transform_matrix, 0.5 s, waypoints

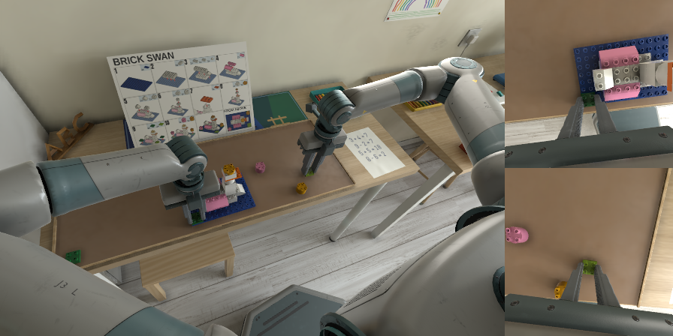R 493 -203 30, 0 0 -100, -22 -98 0, 25. L 504 189 36, 0 0 -100, -14 -99 0, 25. Camera 167 268 713, 49 -36 -80, -50 -86 8
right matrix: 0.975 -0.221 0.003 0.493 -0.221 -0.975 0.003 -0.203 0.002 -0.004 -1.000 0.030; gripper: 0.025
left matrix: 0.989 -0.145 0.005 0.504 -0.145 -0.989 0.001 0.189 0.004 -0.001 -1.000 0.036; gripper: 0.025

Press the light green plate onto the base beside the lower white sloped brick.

right matrix: 0.976 -0.220 0.005 0.494 -0.220 -0.976 0.003 -0.193 0.004 -0.004 -1.000 0.051; gripper: 0.014
left matrix: 0.989 -0.145 0.002 0.504 -0.145 -0.989 0.001 0.189 0.001 -0.002 -1.000 0.035; gripper: 0.035
